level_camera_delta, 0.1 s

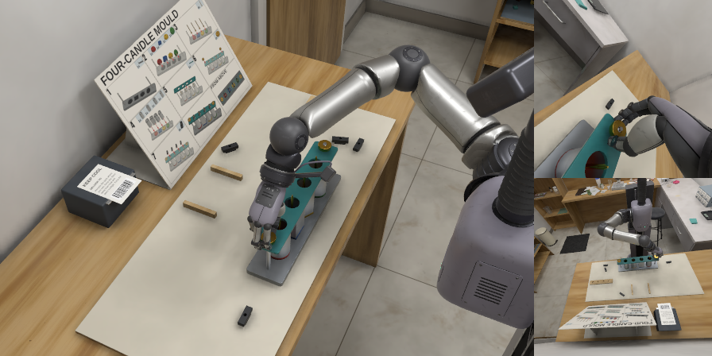R 5 943 747, 0 100 -1, -48 0 -88, 21, tips 10 22 104, 20 55 105, 5 56 105, -9 36 47. Base. Camera 1063, 0 72 69, 100 0 0

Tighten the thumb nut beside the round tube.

R500500500501505500485t509532486i498484494m499484493r500500500 B500500500
